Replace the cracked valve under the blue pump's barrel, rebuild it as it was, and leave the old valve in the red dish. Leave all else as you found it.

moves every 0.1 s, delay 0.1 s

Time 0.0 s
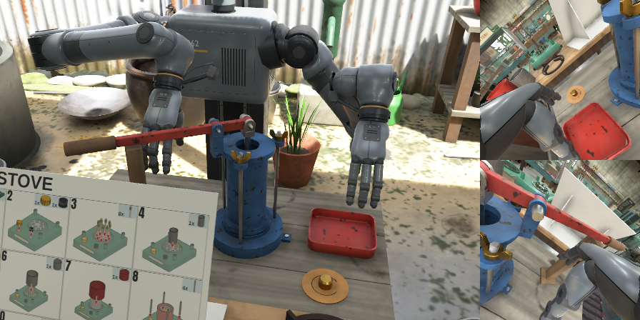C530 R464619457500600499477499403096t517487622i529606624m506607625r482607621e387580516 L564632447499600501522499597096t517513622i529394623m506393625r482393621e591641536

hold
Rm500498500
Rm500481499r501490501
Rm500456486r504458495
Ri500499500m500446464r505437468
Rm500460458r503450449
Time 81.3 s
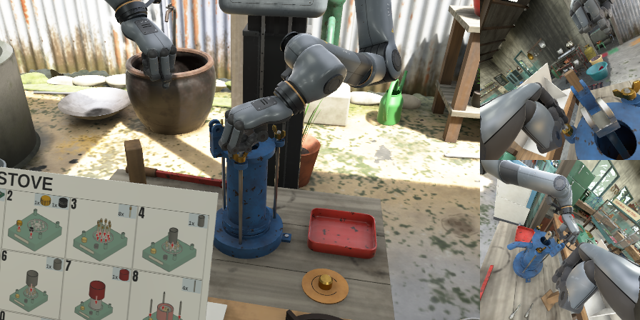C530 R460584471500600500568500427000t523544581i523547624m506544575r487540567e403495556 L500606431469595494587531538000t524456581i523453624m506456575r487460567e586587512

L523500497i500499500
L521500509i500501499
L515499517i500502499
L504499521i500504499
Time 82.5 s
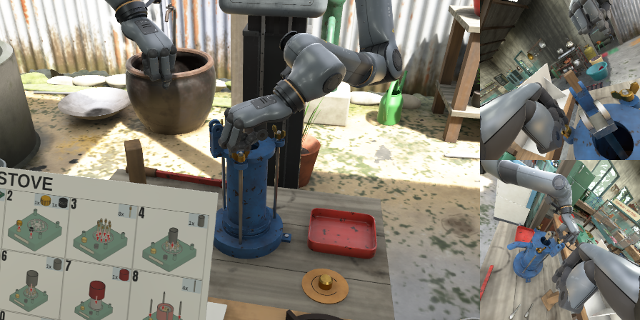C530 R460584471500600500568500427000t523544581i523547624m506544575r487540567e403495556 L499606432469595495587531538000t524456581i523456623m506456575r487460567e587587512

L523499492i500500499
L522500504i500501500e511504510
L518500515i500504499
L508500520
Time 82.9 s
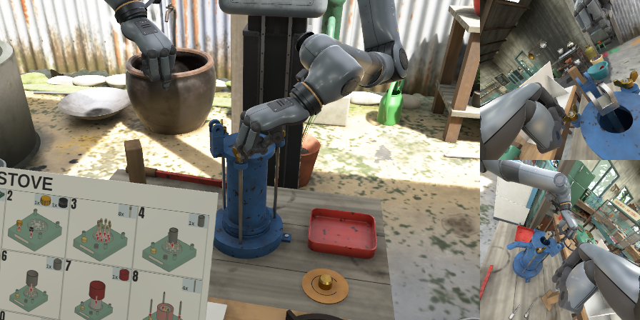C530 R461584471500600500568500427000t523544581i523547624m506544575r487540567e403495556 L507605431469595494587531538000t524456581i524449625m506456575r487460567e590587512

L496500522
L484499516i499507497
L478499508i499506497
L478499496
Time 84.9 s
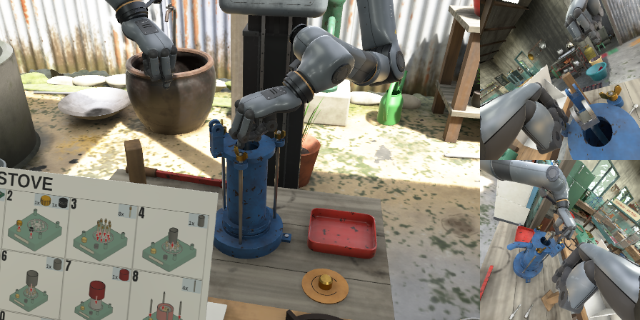C530 R461584471500600500569500427000t523544581i523547624m506544575r487540567e403495556 L503603438469595494587531538000t523457581i523453624m506456575r487460567e590589517

hold
L500499500
L500492500
L501484500
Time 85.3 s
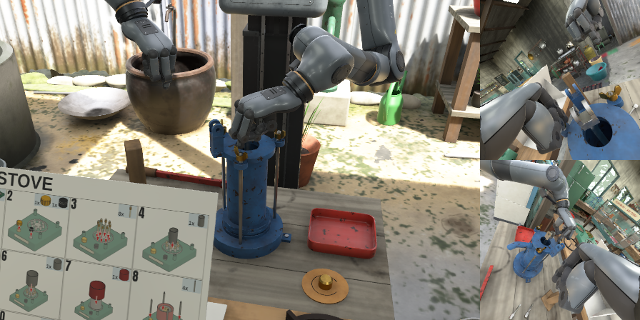C530 R461584471500600500569500427000t523544581i523547624m506544575r487540567e403495556 L503603438469595494587531538000t523457581i523453624m506456575r487460567e590589517

L501483500
L500487500
L499492500
hold
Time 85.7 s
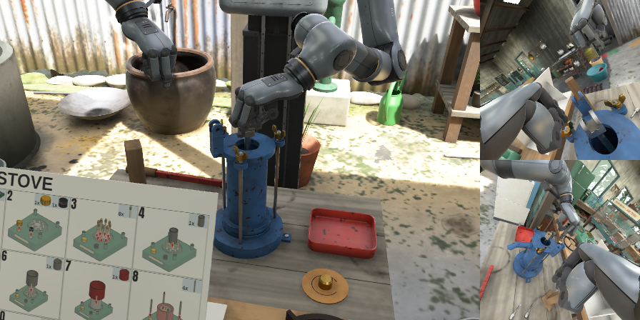C530 R461584471500600500569500427000t523544581i523547624m506544575r487540567e403495556 L503597438469595494587531538000t523457581i523453624m506456575r487460567e590588515

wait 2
Lt500499501i500496501
Lt499500512i501488503m500499508
Lt497514535i503467505m500487532
Lt494542541i505449501m500459546
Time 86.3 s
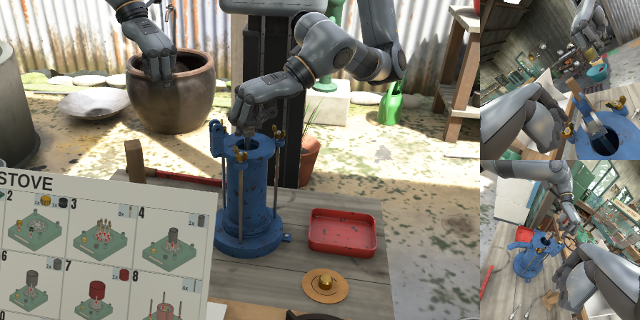C530 R461584471500600500569500427000t523544581i523547624m506544575r487540567e403495556 L503596438469595494587531538000t523457588i524447626m506456581r487460567e590588514

Lt495553526i505453497m500446537
Lt497541507m500454516
Li501489497m500474502
Lt500507498m500488499
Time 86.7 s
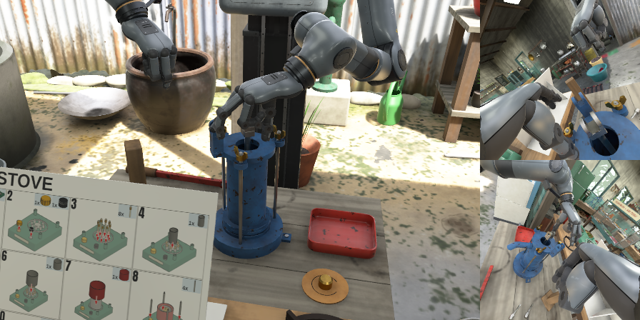C530 R461584471500600500569500427000t523544581i523547624m506544575r487540567e403495556 L503596438469595494587531538094t517509623i529397625m506401625r487460567e590588514

hold
hold
Rt500500505i500506502m500500503
Rt498495524i502523505m500503518
Rt496473540i504543503m500518538
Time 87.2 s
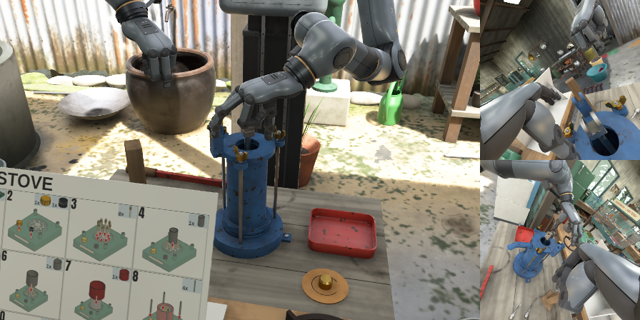C530 R461584471500600500569500427000t523544582i524549624m506543575r487540567e403495556 L503596438469595494587531538096t517513622i529394623m506393624r487460567e590588514

Rt494450534i505548497m500551543
Rt496450516m500554529
Rt498471502i502518495m500538510
Rt500488498m500520500
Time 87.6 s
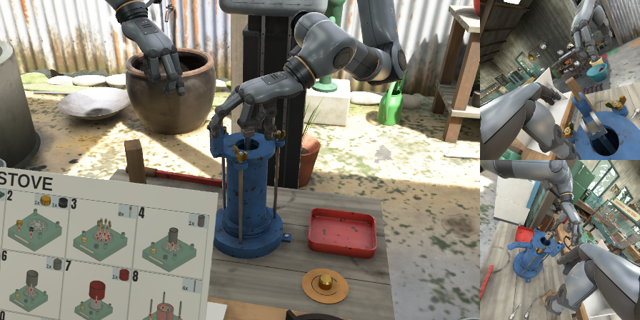C530 R461584471500600500569500427075t518500624i528597626m506587624r487540567e403495556 L503596438469595494587531538096t517513622i529394623m506393624r487460567e590588514

Rt500495499
hold
hold
hold
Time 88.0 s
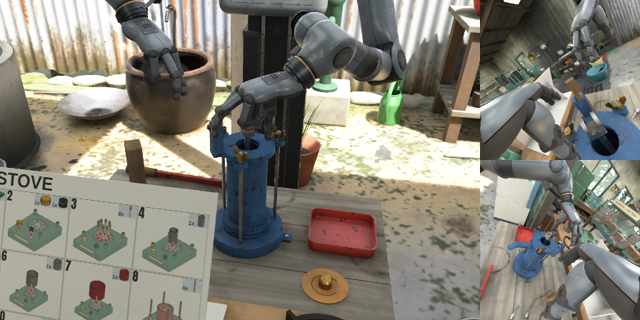C530 R461584471500600500569500427096t517487622i529602625m506607624r487540567e403495556 L503596438469595494587531538096t517513622i529394623m506393624r487460567e590588514

hold
Rt500503501i500499500m500496500 L500500499501496498500t500491502i499508501m500504500
Rt500508502i499493500m500491500 L499500498501492495500t500485502i499513501m500509500
Rt500511501i499491499m500488500 L498500498502489493500t500484501i499514501m500512500
Rt500511501i499493499m500488500 L498501497503487492500t500488500i499512500m500512500
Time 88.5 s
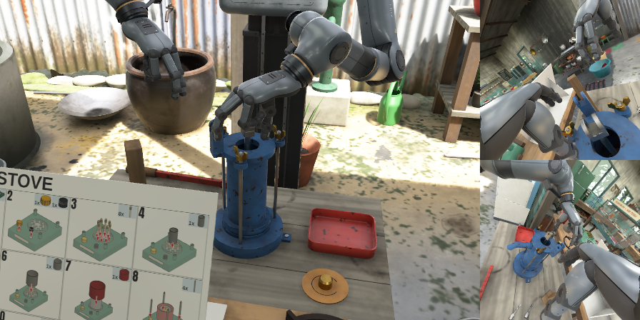C530 R461584471500600500569500427088t517493623i528596626m506600624r487540567e403495556 L503596438474596493585526545083t517501624i528405625m506399624r487460567e589588514

Rt500511500i499492499m500488500 L498501496503487492500t500490500i499512500m500512500
Rt500511500i499489500m500488500 L498500496502487492500t499488500i499512500m500512500
Rt500511500i499489500m500488500 L498500497502489493500t499486500i499512500m500512500
Rt500511500i499488500m500488500 L498500497502491494500i499506500m500512500
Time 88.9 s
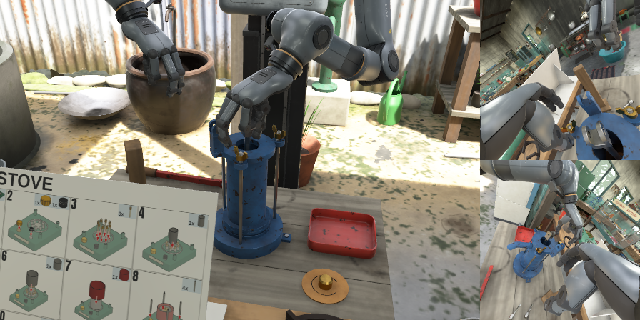C530 R461584471500600500569500427060t517507624i527583625m506584624r487540567e403495556 L503597436487599494578514562053t517487624i527420625m506415625r487460567e585588512

Rt500510500i499488500m500488500 L499500498501494495500t500498500i500505500m500511500
Rt500509500i499488500m500488500 L500500499500495497500t500498500i500504500m500505500
Rt500509500i499494500m500495500 Li500502500m500501500
Rt499509500i500496500m500496500 Lt501488498i500506499m500504499r500500498
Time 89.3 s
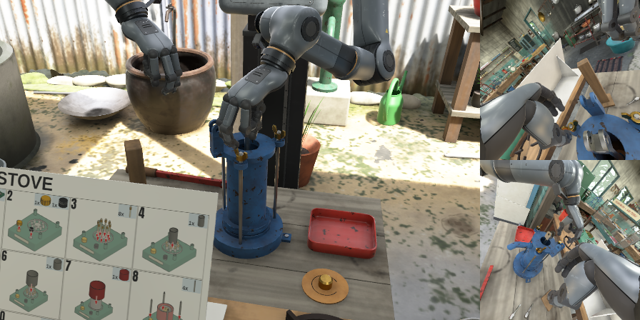C530 R461584471500600500569500427033t517519624i525569625m506569625r487540567e403495556 L503597435494600494572509569037t516480624i526427625m506426625r487460567e582587511

Rt500507499i500494499m500495499r500500499 L500500500t501498500i500502500m500501500r500500499
Rt500501500i500499500m500498500 Lt500502500i500499500m500501500
Rt500504499i500499500m500499500 Lr500500501
Rt500501500i500502500m500501500
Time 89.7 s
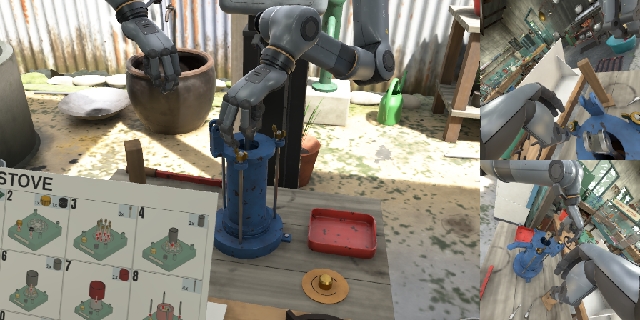C530 R461584471500600500569500427023t517526624i525565625m506566624r487540566e403495556 L503597435494600494572509569033t517477624i526429625m506428624r487460566e582587511

Rm500501500 L500501500500501499500
L500505500501504499500
L500509500501507500500
L500514500500508500500
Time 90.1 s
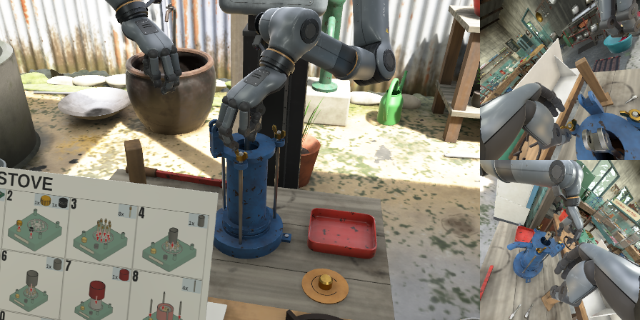C530 R461584471500600500569500427023t517527623i525566624m506567624r487540566e403495556 L502599435494600495575508566035t517479624i526428625m506428624r487460567e582587510

L500516501500507500500
L500515501500505500500
L500513500
L500508500
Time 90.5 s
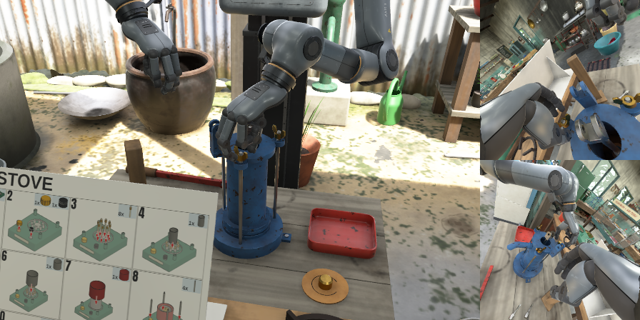C530 R461584471500600500569500427023t517527623i525566624m506567624r487540566e403495556 L503605435494600495581508559035t517479624i526428625m506428624r487460567e584587511

hold
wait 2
Lt500494500i500505500m500504500
L500500500
Lt500495500i500505500m500505500
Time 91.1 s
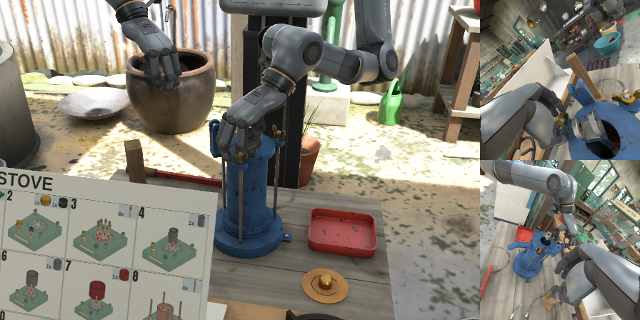C530 R461584471500600500569500427023t517527623i525566624m506567624r487540566e403495556 L503606435494600495581508559032t517478624i526429625m506429624r487460567e584587511

Lt500496500i500505500m500505500
Lt500496500i500505500m500504500
Li500505500m500505500
Lt500496500i500505500m500505500
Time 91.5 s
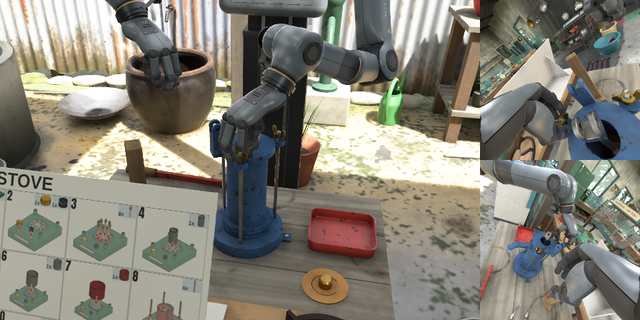C530 R461584471500600500569500427023t517527623i525566624m506567624r487540566e403495556 L502606435494600495581508559019t517471624i525436625m506435624r487460567e584587511

Lt500496500i500505500m500505500
Lt500498500i500505500m500505500
Lt500501500i500500499m500505500
Lt501495499i500503499m500501499
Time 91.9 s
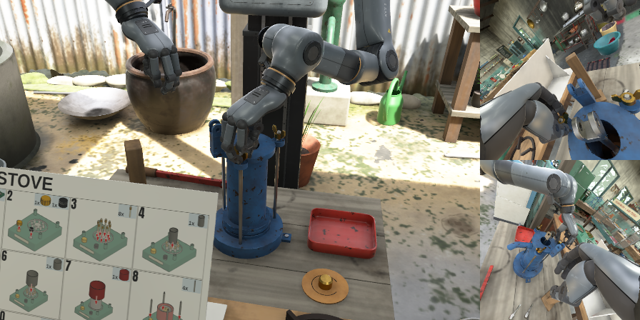C530 R461584471500600500569500427023t517527623i525566624m506567624r487540566e403495556 L502606435494600495581508559012t517469624i525440625m506441625r487460567e584587511

Lt502486496i499506498m500503498r500499498
Lt502481494i499509498m500505497r500500497
Lt501484495i499509497m500506497r500500497
L500500500500499500500t502484495m500507497r500500497
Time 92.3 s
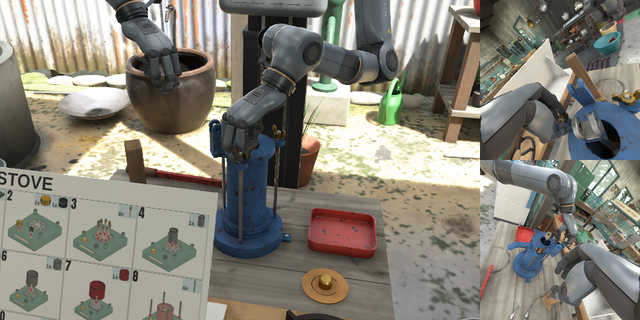C530 R461584471500600500569500427023t517527623i525566624m506567624r487540566e403495556 L503606435494600495581508559010t517467623i525441625m506442624r487459565e584587511

L500500500500497500500i499509497r500500497
L500500500500494500500t503484495r500500497
L500500500500491500500t503483495i499509497r500500497
L500499500500489500500t503483494r500500497
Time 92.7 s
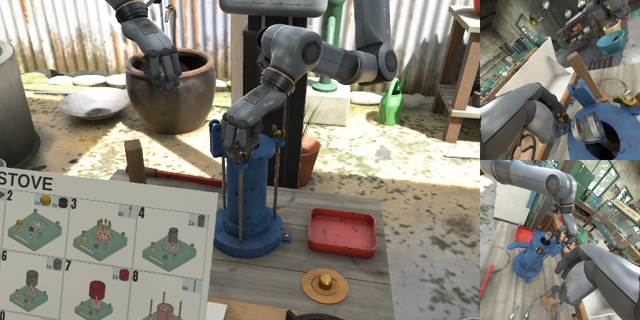C530 R461584471500600500569500427023t517527623i525566624m506567624r487540566e403495556 L503607435494600495578508562009t516467623i525441625m506442624r487460561e583588512

L500499500500490500500t503482494m500507497
L500499500500492500500i499510497r500499498
L500499500500495500500t503482494e500500500
L500498500i499511496m500508496r500499499e503499497
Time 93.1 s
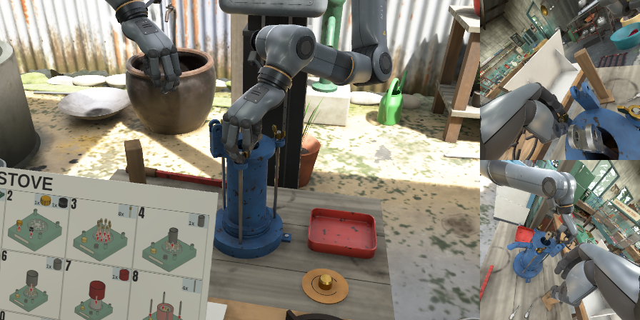C530 R461584471500600500569500427023t517527623i525566624m506567624r487540566e403495556 L502606436495600495568507573009t516467623i525441625m506442624r487459558e581589514

L500497499t503481493r500499499e503499497
L500493500r500499499
L500486500
L502482501t504479493i499511496m500509496r500499500
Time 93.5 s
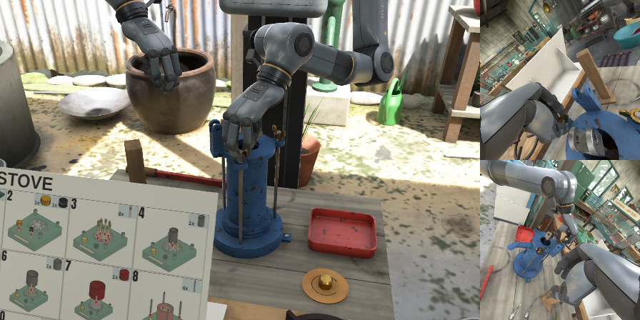C530 R461584471500600500569500427023t517527623i525566624m506567624r487540566e403495556 L502605436495600495567507574008t516466623i525442625m506442624r487458557e582589513

L505480502
L513487505t504479492
L525498509
L535507513
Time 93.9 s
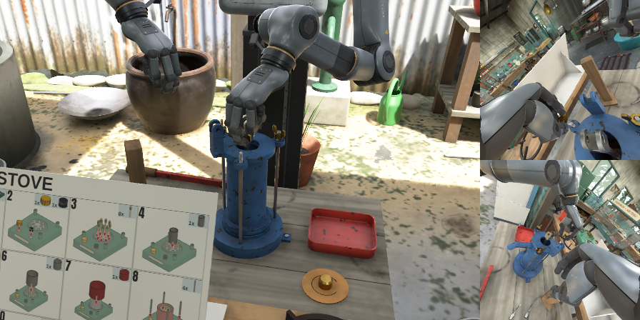C530 R461584471500600500569500427023t517527623i525566624m506567624r487540566e403495556 L505597436495600494567508574008t516466623i525442625m506442624r486457557e583588512

L542510516
L546511517501501499500
L546512517
L543516518501501499500
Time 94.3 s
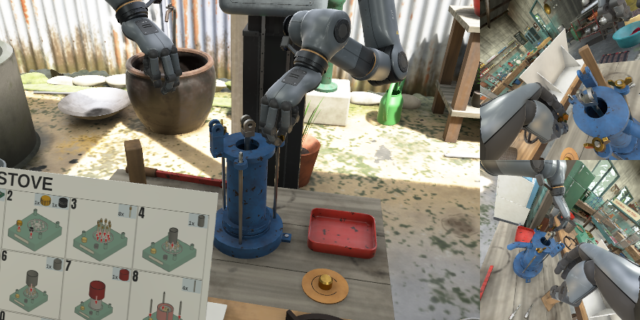C530 R461584471500600500569500427023t517527623i525566624m506567624r487540566e403495556 L522601443495600495567507574008t517466623i525441625m506442624r486457557e596591523

L540521520501501499500
L534527522501501499500
L526534523501501498500
L515540523502502498500
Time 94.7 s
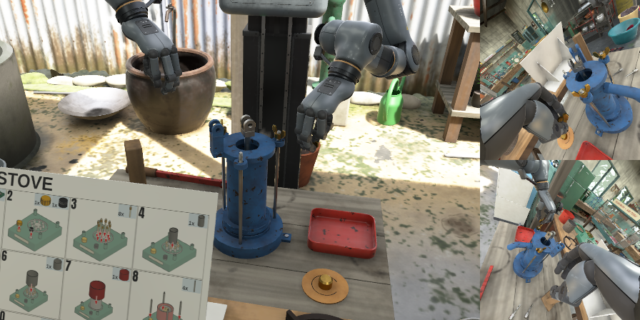C530 R461584471500600500569500427023t517527623i525566624m506567624r487540566e403495556 L540610451496600496568506573008t517466623i525441625m506442624r486457557e608592538

L505544523
L498545521501502499500
L491545520501502499500
L489545519501501499500
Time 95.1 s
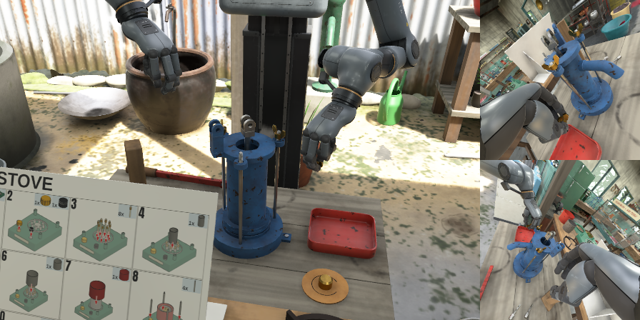C530 R461584471500600500569500427023t517527623i525566624m506567624r487540566e403495556 L544628461498600498570503571008t517466623i525441625m506442624r486457557e611592552

L488545519501501499500
L488544519501502499500e487504515
L488542518501502499500
L490538514
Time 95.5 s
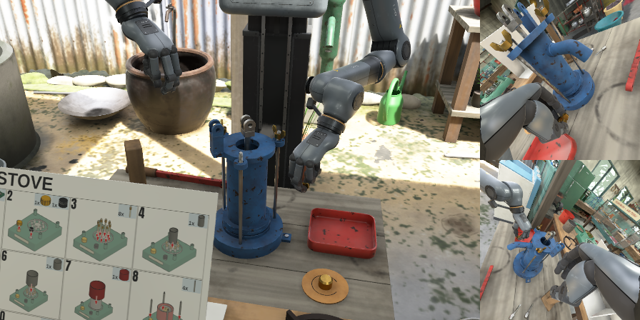C530 R461584471500600500569500427023t517527623i525566624m506567624r487540566e403495556 L539648470500600500572501569008t517466623i525441625m506442624r486457557e607593558

L494533509
L498526504
L499520501
L500512500
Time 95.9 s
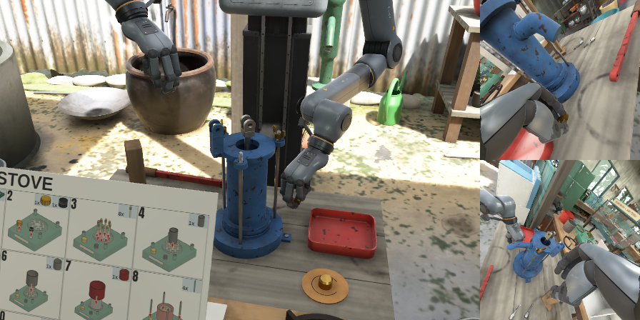C530 R461584471500600500569500427023t517527623i525566624m506567624r487540566e403495556 L536663474500600500572500569008t517466623i525441625m506442624r486457557e603594561

L500505500
hold
hold
hold
hold
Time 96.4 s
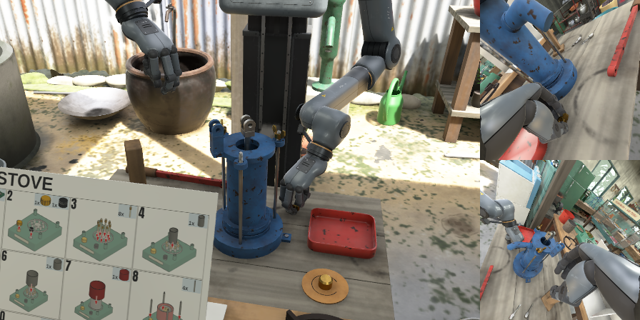C530 R461584471500600500569500427023t517527623i525566624m506567624r487540566e403495556 L536666474500600500572500569008t517466623i525441625m506442624r486457557e602595560

L500500500
L500502500t503480493i499512495
L500504500
L500505500
L500505500
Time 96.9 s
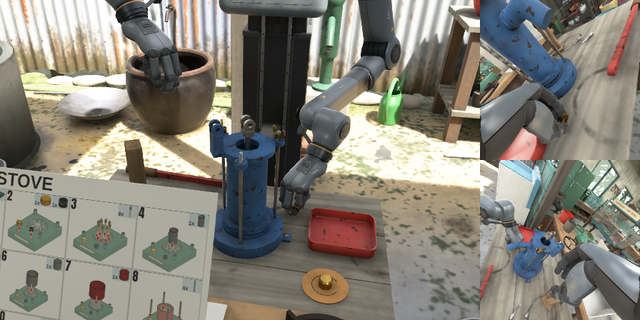C530 R461584471500600500569500427023t517527623i525566624m506567624r487540566e403495556 L536667474500600500572500569008t516466623i525442624m506442624r486457557e602595560

L500500500
hold
hold
hold
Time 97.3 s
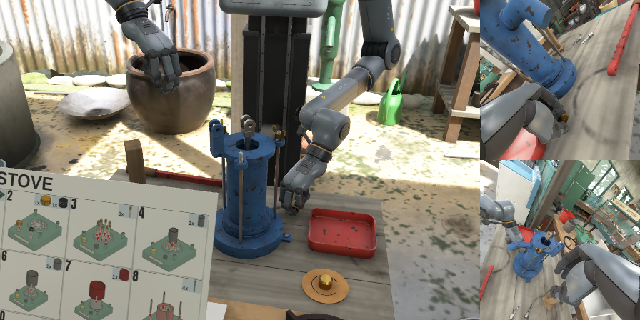C530 R461584471500600500569500427023t517527623i525566624m506567624r487540566e403495556 L536667474500600500572500569008t516466623i525442624m506442624r486457557e602595560

hold
hold
L501500500t502487496i499507498m500505498
L501499500t500498500i500501500m500501500
Lt500501500i500499500m500499500
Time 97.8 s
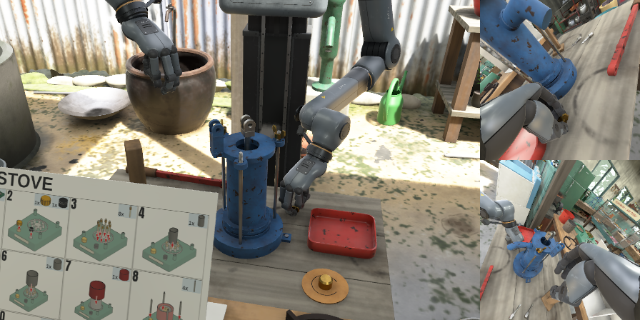C530 R461584471500600500569500427023t517527623i525566624m506567624r487540566e403495556 L536667474500600500572500569008t516467623i525442625m506442624r486457557e602595560

Lt500501500i500499500m500499500
Lt500501499i500498499m500498499
L500497500t500502500i500498500m500497500
L500486500t501507500i501492500m500491500r500501503
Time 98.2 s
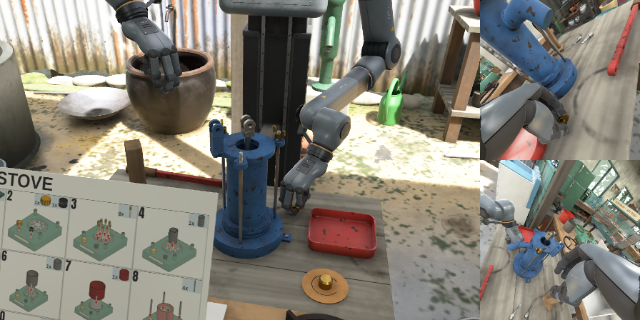C530 R461584471500600500569500427023t517527623i525566624m506567624r487540566e403495556 L536667474500600500572500569013t516469624i525439625m506440624r486457557e602595560

L502472499t501509500i501489500m500489500r500501505
L507461496r500501505
L513455492m500496500r500501505
L517452489500500501500r500501504
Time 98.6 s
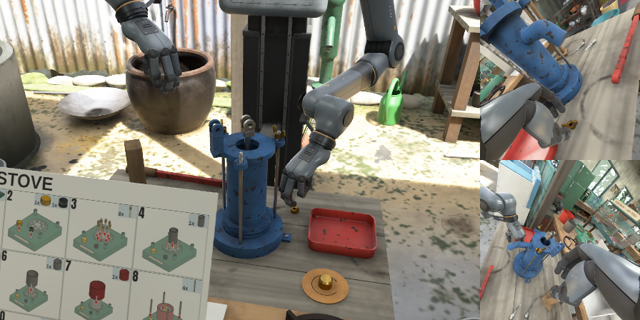C530 R461584471500600500569500427023t517527623i525566624m506567624r487540566e403495556 L537656473500600500572500569031t517477623i526429624m506429624r487458561e605594561

L518451488r500501504
L518451488499500501500
L518452488
L518452488
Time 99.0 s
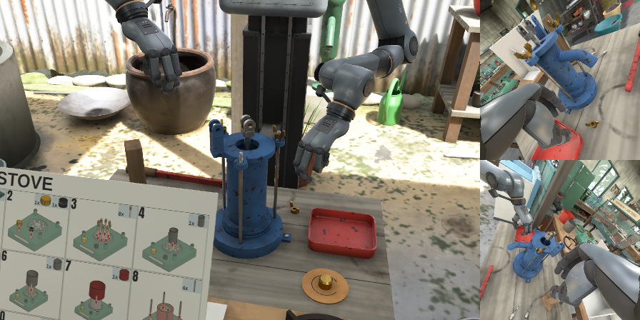C530 R461584471500600500569500427023t517527623i525566624m506567624r487540566e403495556 L545635468498600499572502569034t517478623i526428624m506428624r487459566e614590557

L517452487499500501500
L517453488e510494485
L517452488e508494482
L510451488499500501500
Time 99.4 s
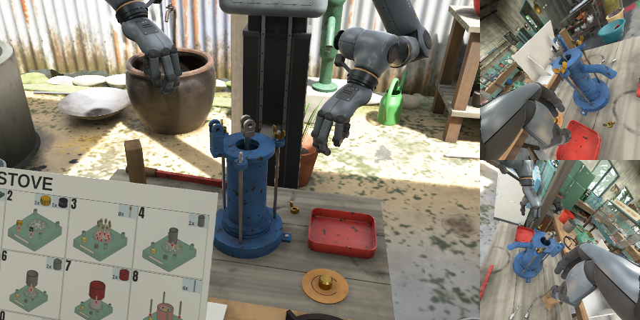C530 R461584471500600500569500427023t517527623i525566624m506567624r487540566e403495556 L552614463497600497572504569034t517479623i526428624m506428624r487459566e619587551

L500453488
L479467491
L460483495499500501500
L451496499
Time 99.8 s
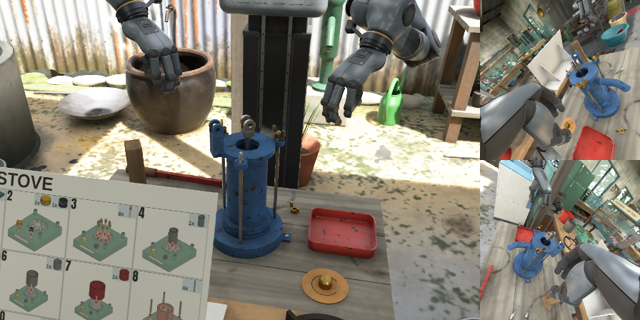C530 R461584471500600500569500427023t517527623i525566624m506567624r487540566e403495556 L551595458496600497572505569034t517479623i526428624m506428624r487459566e620585539

L452504501499500501500
L458506502
L465506502
L475505502
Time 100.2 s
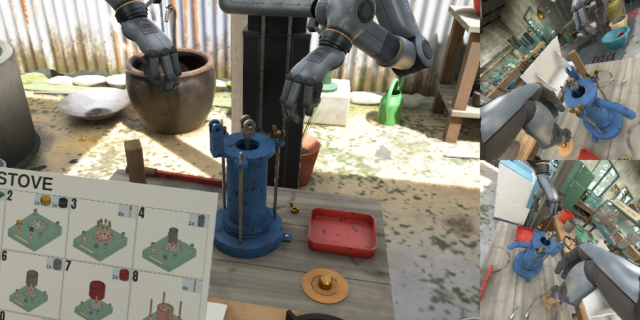C530 R461584471500600500569500427023t517527623i525566624m506567624r487540566e403495556 L531595458495600495572506569034t517479623i526428624m506428624r487459566e611588530

L483503501
L491502501
L497500500
hold
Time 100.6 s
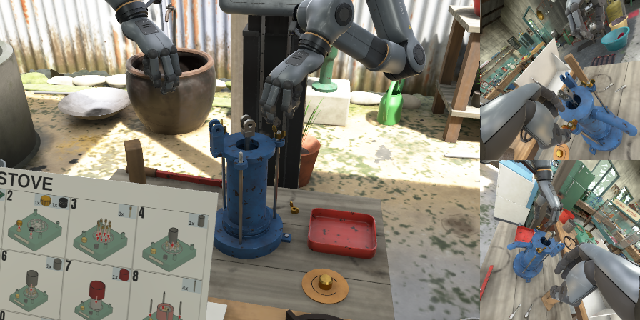C530 R461584471500600500569500427023t517527623i525566624m506567624r487540566e403495556 L523597458495600495572507569034t517479623i526428624m506428624r487459566e606589527

hold
hold
L500504501500505501500
L500508501500510501500e504499503
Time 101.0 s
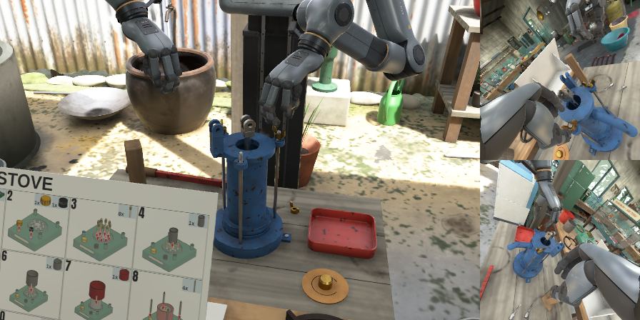C530 R461584471500600500569500427023t517527623i525566624m506567624r487540566e403495556 L523597458495600495572507569034t517479623i526428624m506428624r487459566e606589527

L500511500499512500500
L500513500500511500500
L500516500500506500500
L500515500500502500500
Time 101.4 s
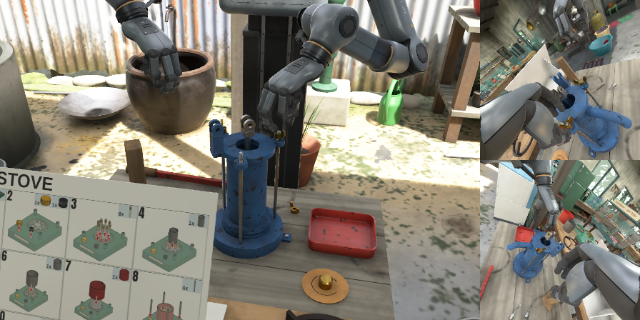C530 R461584471500600500569500427023t517527623i525566624m506567624r487540566e403495556 L523601459494600496582508556034t517479623i526428624m506428624r487459566e608588527

L500510500
hold
hold
hold
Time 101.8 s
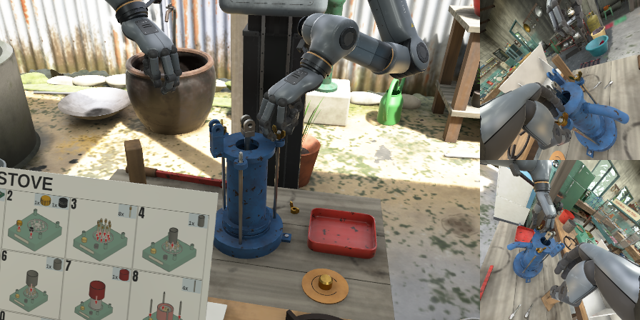C530 R461584471500600500569500427023t517527623i525566624m506567624r487540566e403495556 L523606459494600496583508555034t517479623i526428624m506428624r487459566e609588529

Lt500495500i500504500m500504500
hold
Li500504500m500504500
Lt500496500i500504500m500504500
Li500504500m500504500
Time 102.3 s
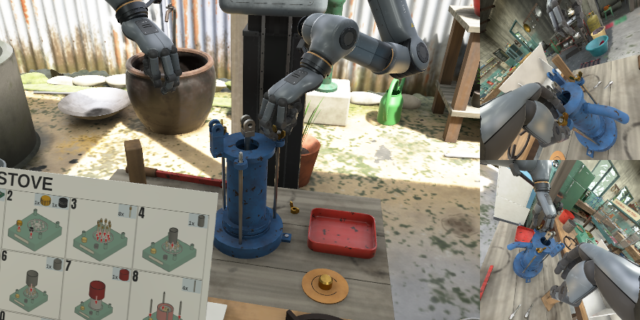C530 R461584471500600500569500427023t517527623i525566624m506567624r487540566e403495556 L523606459494600496583508555025t517474623i525432624m506433624r487459566e609588529

Lt500497500i500504500m500504500
Lt500496500i500504500m500504500
Li500504500m500504500
Lt500496500i500505500m500504500
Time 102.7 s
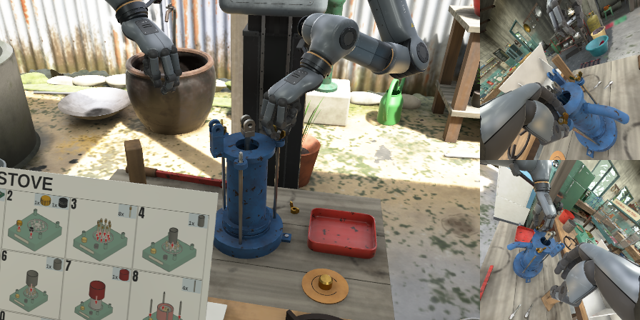C530 R461584471500600500569500427023t517527623i525566624m506567624r487540566e403495556 L523606459494600496583508555015t517469623i525437625m506438624r487459566e609588529

Lt500496500i500505500m500504500
Lt500501500i500501500m500499500
Lt501492498i500503499m500503499r500500499
Lt502483494i499507497m500507496r500500497
